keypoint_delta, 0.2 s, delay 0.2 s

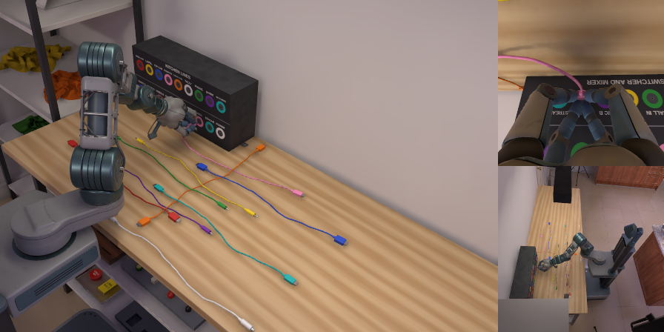R -154 947 1447, 52 65 55, -20 -53 82, 13, tips 0 -21 156, 21 0 156, 0 11 158, -6 0 157. Base. Camera 1026, 3 62 79, 100 -5 0

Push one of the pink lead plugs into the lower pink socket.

R500500500497493510502507489t500506498i489499495m500484491r514500492 B500500500
